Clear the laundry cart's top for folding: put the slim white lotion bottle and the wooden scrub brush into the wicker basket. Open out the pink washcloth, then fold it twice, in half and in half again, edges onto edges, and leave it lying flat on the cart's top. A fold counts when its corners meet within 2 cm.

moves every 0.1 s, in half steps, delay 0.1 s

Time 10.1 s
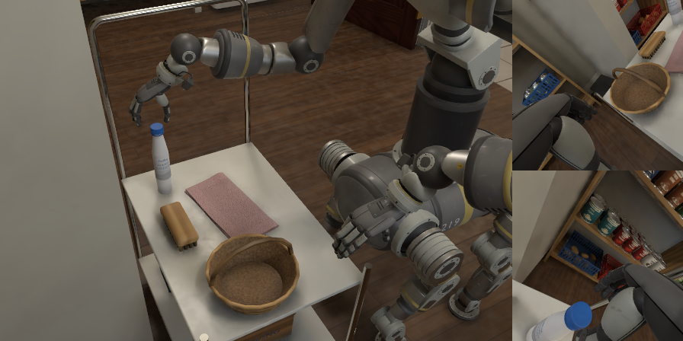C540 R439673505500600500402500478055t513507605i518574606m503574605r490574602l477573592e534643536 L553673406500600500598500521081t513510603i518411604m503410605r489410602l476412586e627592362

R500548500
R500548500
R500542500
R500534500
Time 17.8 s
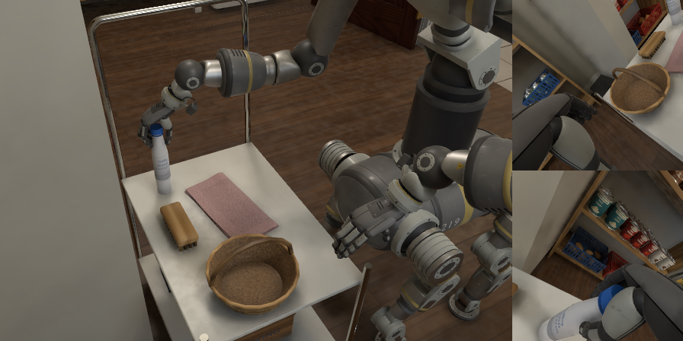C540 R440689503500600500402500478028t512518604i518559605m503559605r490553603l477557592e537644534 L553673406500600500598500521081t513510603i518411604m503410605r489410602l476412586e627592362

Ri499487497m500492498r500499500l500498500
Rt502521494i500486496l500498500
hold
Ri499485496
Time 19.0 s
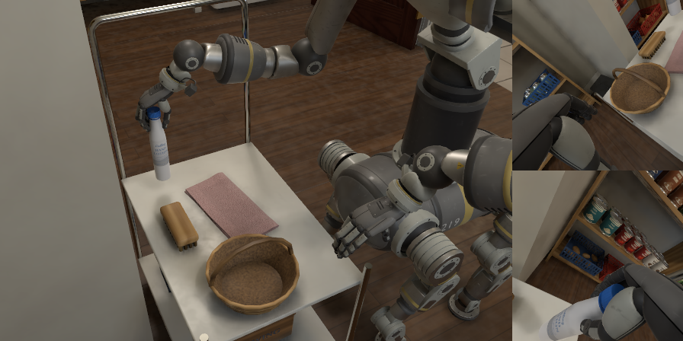C540 R441673503500600500402500478026t513519604i517558606m502558605r490552603l477553592e536644535 L553673406500600500598500521081t513510603i518411604m503410605r489410602l476412586e627592362

R535418452500484500500
R551440431500478500500
R559456419500474500500
R562464413500472500500e497500500
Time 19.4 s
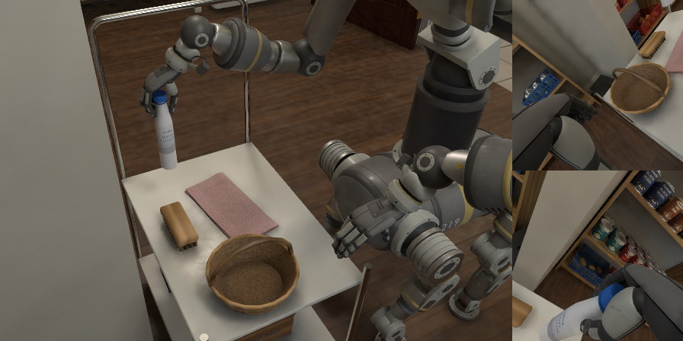C540 R449657491500600500406500466026t513519604i517558606m502558605r490552603l477553592e535643534 L553673406500600500598500521081t513510603i518411604m503410605r489410602l476412586e627592362

R563470412499472499500t501521494i500486496m501492497e493498501
R563472415499474499500
R562468413500472500500e488496484
R563468412500472500500e476492489
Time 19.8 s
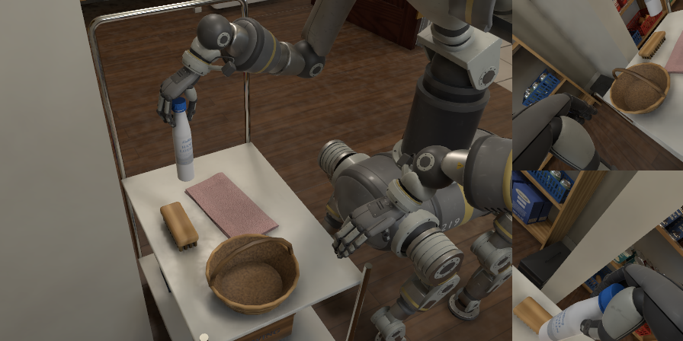C540 R463651472500600500415500447026t512519604i518558606m503558605r490552603l477553592e535644532 L553673406500600500598500521081t513510603i518411604m503410605r489410602l476412586e627592362

R563470415499472499500e478496476
R563472415499474499500e476494471
R563474412500476500500e469490472
R563478412500480500500e463484472
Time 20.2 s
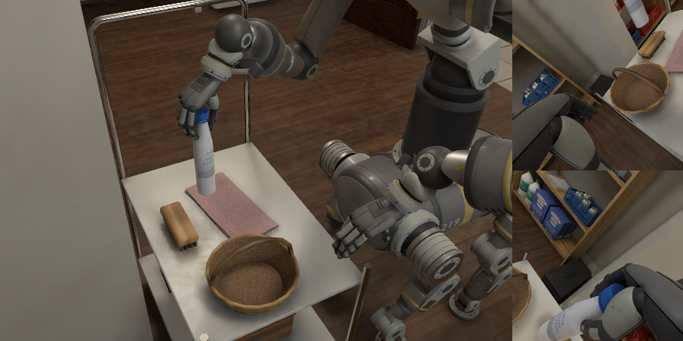C540 R477645454500600500427500431026t512519604i518558606m503558605r490552603l477553592e530642527 L553673406500600500598500521081t513510603i518411604m503410605r489410602l476412586e627592362

R565488411499486499500e463484466
R565492411499490499500e459480464
R566498409e456476459
R565500411500498500500e457472453
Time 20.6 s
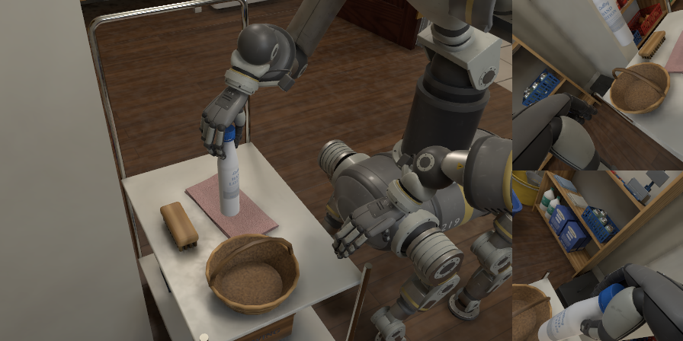C540 R489643437500600500434500425026t512519604i518558606m503558605r490552603l477553592e522639520 L553673406500600500598500521081t513510603i518411604m503410605r489410602l476412586e627592362

R560506418e473478446
R553506427e498488442
R543502444e513496450
R530500462
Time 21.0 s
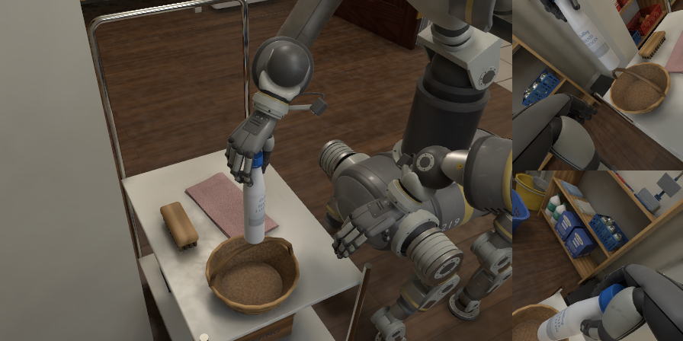C540 R503644417500600501435500424026t512519604i518558606m503558605r490552603l477553592e517634508 L553673406500600500598500521081t513510603i518411604m503410605r489410602l476412586e627592362

R515500481
hold
hold
hold
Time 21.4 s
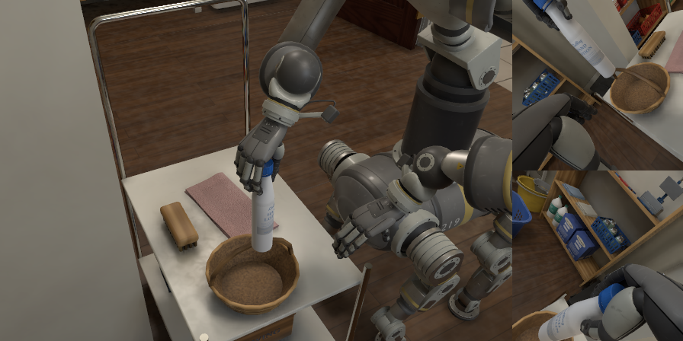C540 R506644414500600500435500424026t512519604i518558606m503558605r490552603l477553592e519634503 L553673406500600500598500521081t513510603i518411604m503410605r489410602l476412586e627592362

R500514500
R501534499
R501556499
R500570500
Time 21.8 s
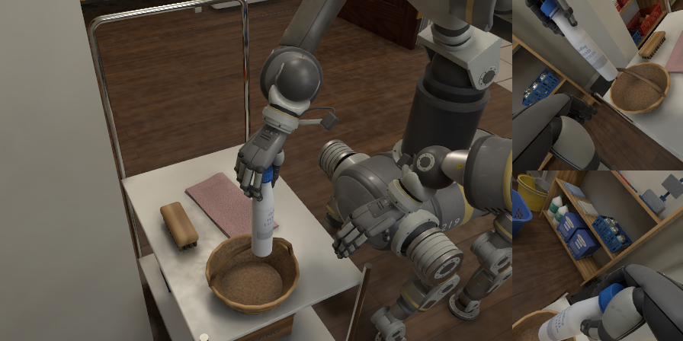C540 R507649414500600500435500424026t512519604i518558606m503558605r490552603l477553592e520635504 L553673406500600500598500521081t513510603i518411604m503410605r489410602l476412586e627592362

R500580500
R500586500
R500588500e513512518
R500584500e512508513
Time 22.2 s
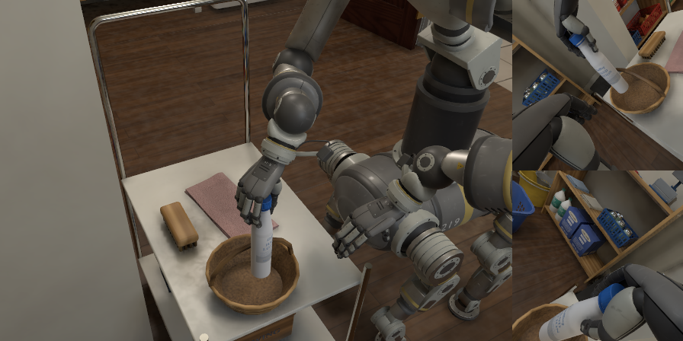C540 R506667414500600500435500424026t512519604i518558606m503558605r490552603l477553592e524638509 L553673406500600500598500521081t513510603i518411604m503410605r489410602l476412586e627592362

R500570500e512508508
R501554501e511506503
R500540500
R500532500
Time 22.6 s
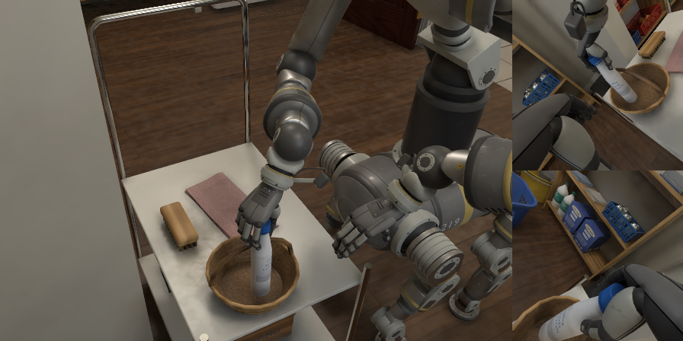C540 R506682414500600500435500424026t512519604i518558606m503558605r490552603l477553592e527640511 L553673406500600500598500521081t513510603i518411604m503410605r489410602l476412586e627592362

R500528500
R501526501t501516496i499489497m501494498
R500514500t500505499i500496499m500498499
R500504500t500499500i500501500m500501500
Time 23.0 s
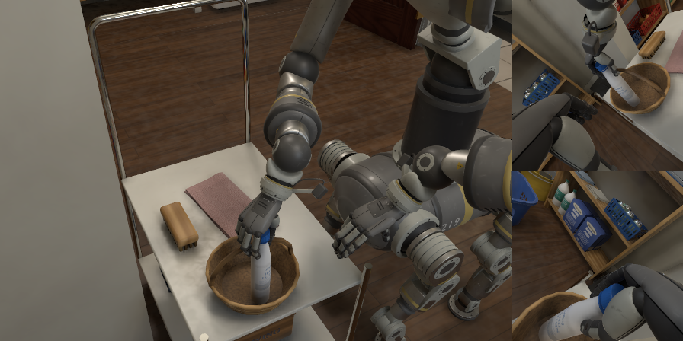C540 R506687414500600500435500424027t512519604i518558606m503558605r490552603l477553592e528640511 L553673406500600500598500521081t513510603i518411604m503410605r489410602l476412586e627592362

R500500500r500501500l500501500
Ri500501500m500501500r500502500l500502500
Rt500500499i500501500m500501500
Rt500498500i500503500m500503500r500504500l500504500
Rt500494500i500507500m500506500r500508500l500508500
Rt500492501i499509500m500509500r500511500l500511500
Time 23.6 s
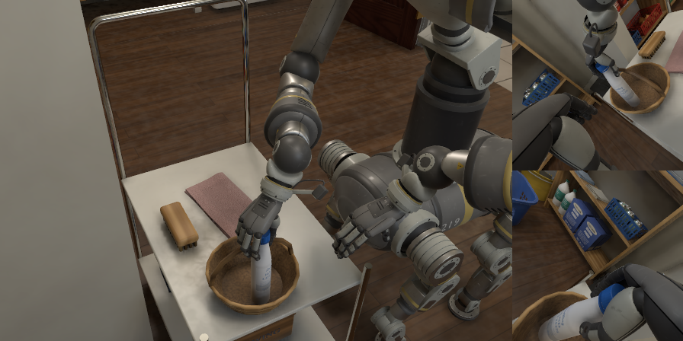C540 R507688414500600500435500424032t512516604i518561606m503561606r490555603l477556592e528641511 L553673406500600500598500521081t513510603i518411604m503410605r489410602l476412586e627592362

Rt500493500r500510500l500512500
Rr500510500l501508500
Rt501499500l501505500
Rl500503500
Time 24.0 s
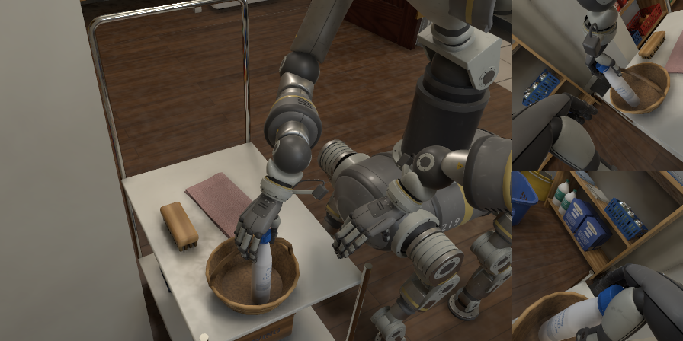C540 R507688414500600500435500424048t512509605i518569606m503569606r490565603l476568592e528641511 L553673406500600500598500521081t513510603i518411604m503410605r489410602l476412586e627592362

hold
hold
R500482500
R499460499
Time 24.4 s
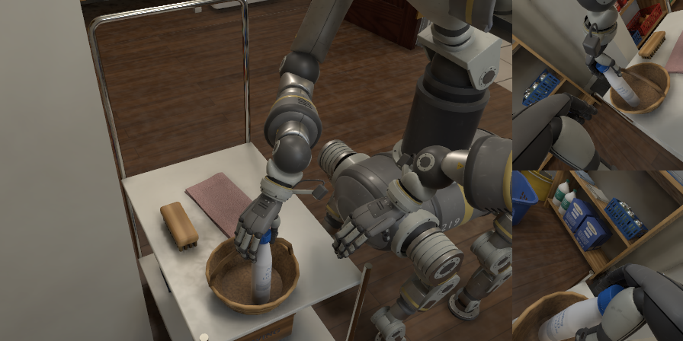C540 R507687414500600500435500424049t513509605i518570606m503570606r489571603l477572592e528641511 L553673406500600500598500521081t513510603i518411604m503410605r489410602l476412586e627592362

R499436499
R497422503t500498500i500502500m501502500r500502500l500502500e479490501
R479428525t500495500i500505500m501506500r500505500l500505499
R457448548t500491500i500508500m500509500r500508500l500507498
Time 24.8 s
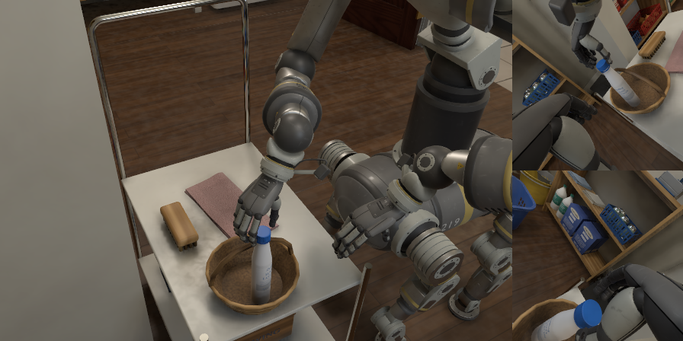C540 R506673414500600500435500424050t513508605i518571606m503571606r489572603l476574592e526639511 L553673406500600500598500521081t513510603i518411604m503410605r489410602l476412586e627592362

R441482565t500489500i500510500m500511500r500510499l500508497
R432508574t500489500i500511500m500511500r500511499l500507497
R429520579t500492499i500508499l500507497
R427522578499502499500r500505500e473482577
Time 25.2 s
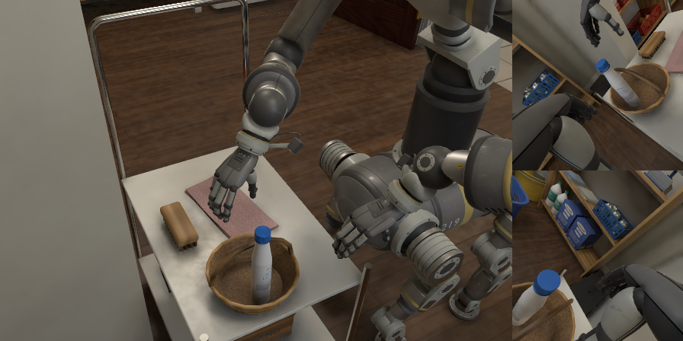C540 R493671429500600500435500424076t513495605i518584606m503583606r489584602l476582589e520637522 L553673406500600500598500521081t513510603i518411604m503410605r489410602l476412586e627592362

R427526578497504497500
R427530578494506497500
R432538576492510494500
R435544577489514491500
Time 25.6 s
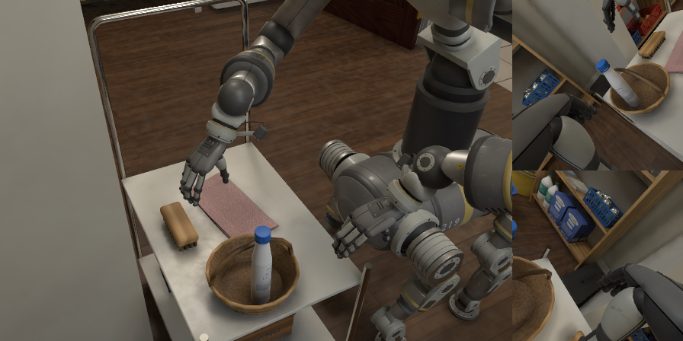C540 R477676445502600497432499426080t513493604i518586605m504586606r489587602l476585588e515634538 L553673406500600500598500521081t513510603i518411604m503410605r489410602l476412586e627592362

R435552574485520489500
R438560571481524488500
R440564571479526486500
R442564570481528485500
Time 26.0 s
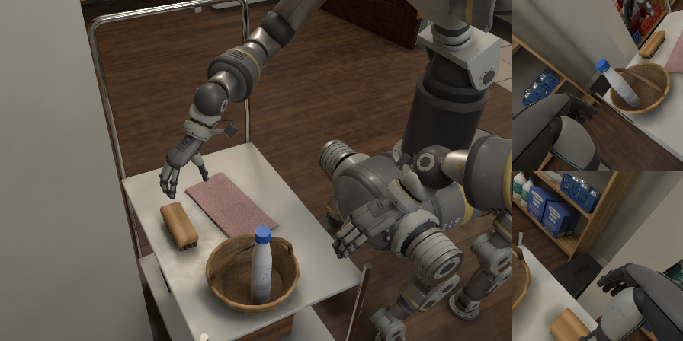C540 R464688460510598484422498438081t513493604i518586605m504586606r489587602l477585588e516632548 L553673406500600500598500521081t513510603i518411604m503410605r489410602l476412586e627592362

R442564570479528484500e492490515
R445566564479526486500e486488505
R454562550482522489500
R469558531488516492500
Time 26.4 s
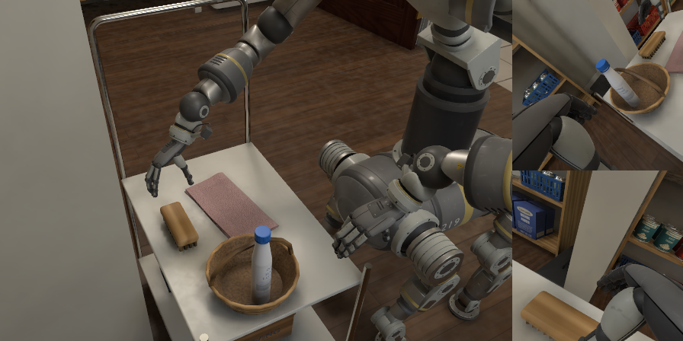C540 R452702474516593467411499455081t513493604i518586605m504586606r489587602l477585588e515630551 L553673406500600500598500521081t513510603i518411604m503410605r489410602l476412586e627592362

R487550509495508494500
R500538494
R505522490500500500500
hold
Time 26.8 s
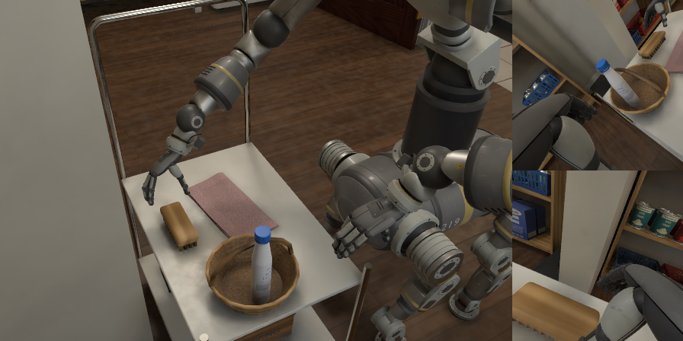C540 R449711476517591463409500459081t513493604i518586605m504586606r489587602l477585588e513630546 L553673406500600500598500521081t513510603i518411604m503410605r489410602l476412586e627592362

hold
hold
R505516493500498500500
R509530489t500503501i500497501m500499500r500498500l500499501
R509538486500498500500t500505501m500501500r500497500
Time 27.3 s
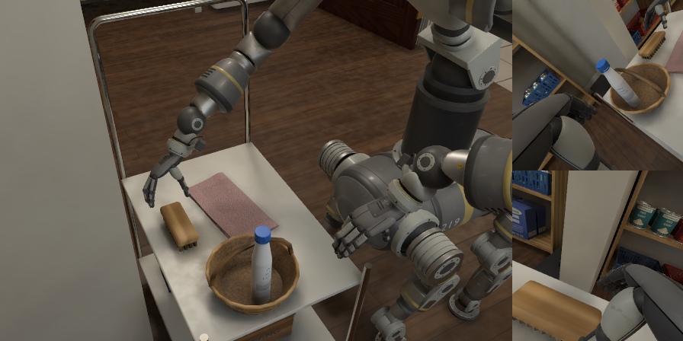C540 R450713475517591463409500459081t513493604i518586605m504586606r489587602l477585588e512630544 L553673406500600500598500521081t513510603i518411604m503410605r489410602l476412586e627592362

R506536486500498500500t500509502i500495501m500499500r500497500
R506534486t500501500i500499500m500498500
R506532489t500502500m500499500
R503518492t500506501i500498501m500499500
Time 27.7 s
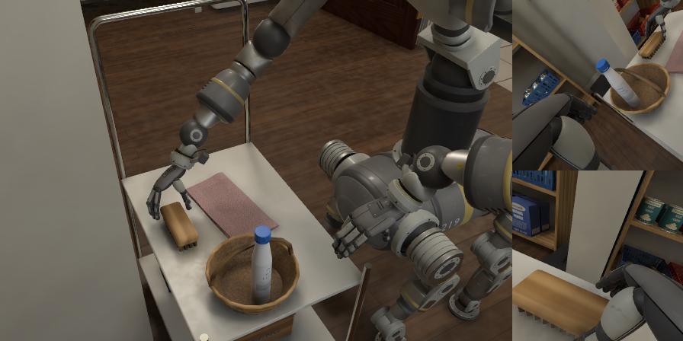C540 R451721472518591463409500458072t513499605i518581606m504585606r489584602l476583588e513632536 L553673406500600500598500521081t513510603i518411604m503410605r489410602l476412586e627592362

R500506497t500498500i500501500m500499500
hold
Rt500497499i500502499r500498500
Rt500501499i500498499m500496499r500495500l500498501
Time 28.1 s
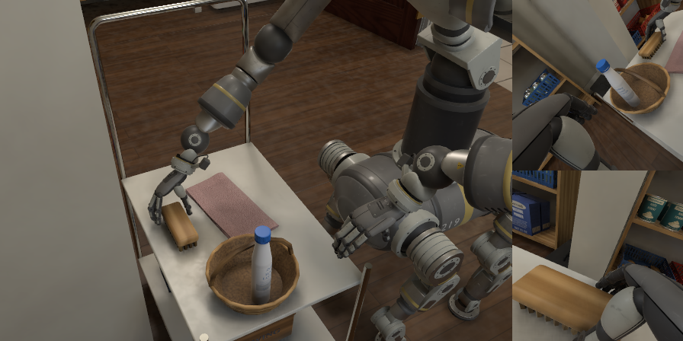C540 R452723471517591463409500458071t513500606i518582606m504584606r489584602l476583588e513633532 L553673406500600500598500521081t513510603i518411604m503410605r489410602l476412586e627592362

Ri500497499r500495500
Rt500503500i500496500m500495500r500495500l500498501
Rt500504500i500495500m500494500r500495500l500497501
Rt500505500i500494500r500495500
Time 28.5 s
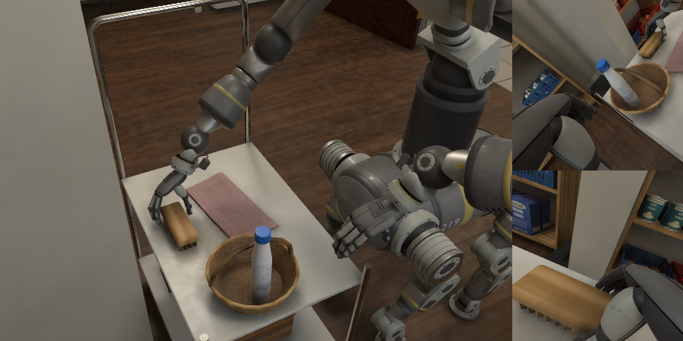C540 R452723471517591463409500458068t513500605i518580605m504580605r489578602l476582589e513633532 L553673406500600500598500521081t513510603i518411604m503410605r489410602l476412586e627592362

Rm500495500r500495500l500498501
Rt500504500i500495500m500495500r500495500l500497501
Rt500504500i500494500m500495500r500495500l500494502
Rt500504500m500495500r500495500l500491501
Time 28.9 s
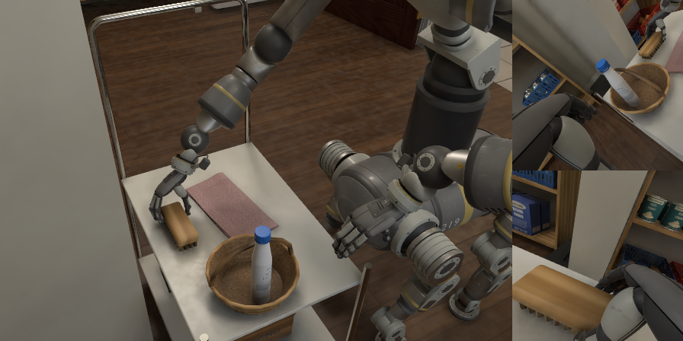C540 R452723471517591463409500458057t513504605i518573605m504573605r490573602l476579590e513633532 L553673406500600500598500521081t513510603i518411604m503410605r489410602l476412586e627592362

Rt500499500i500495500m500495500r500501500l500493501
Rt500511500m500498500r500499500l500494500
Rt501524497i500491499m500497499r500498500
Rt502535494i500487498m500495499r500496500l500499500
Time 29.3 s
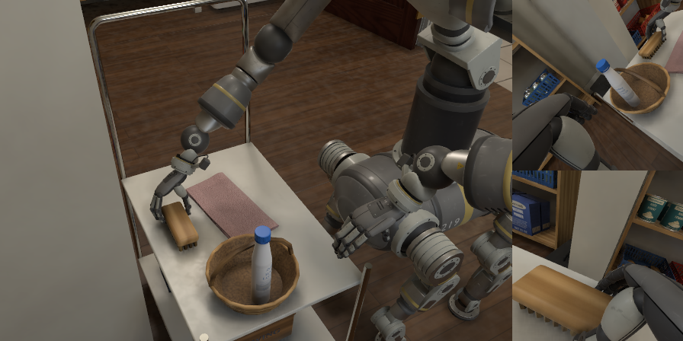C540 R452723471517591463409500458053t513503605i517569605m504569605r489571602l476570592e513633532 L553673406500600500598500521081t513510603i518411604m503410605r489410602l476412586e627592362

Rt501532494i500486498m500493499r500496500l501498500
Rt500532494i500483498m500490499l501497500
Ri500482498
Rr501496500l500496501
Rt500532493m500491498
hold
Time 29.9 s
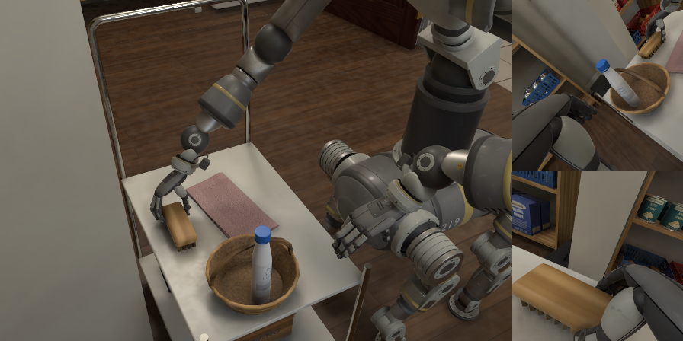C540 R452723471517591463409500458050t514506605i518569605m503569605r490570602l476569592e513633532 L553673406500600500598500521081t513510603i518411604m503410605r489410602l476412586e627592362

Rr500496499l501498500
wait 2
R499482499
R500462500
R500442500
R504432499t499532493r500496500
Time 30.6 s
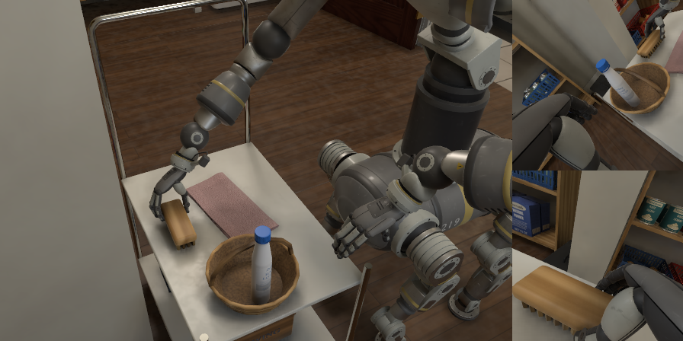C540 R451719471517591463409500458050t514506605i518569605m503569605r489569602l477569592e512632537 L553673406500600500598500521081t513510603i518411604m503410605r489410602l476412586e627592362

R512422492504500502500
R522420485510500505500
R534424475517502509500
R555440460526502514500
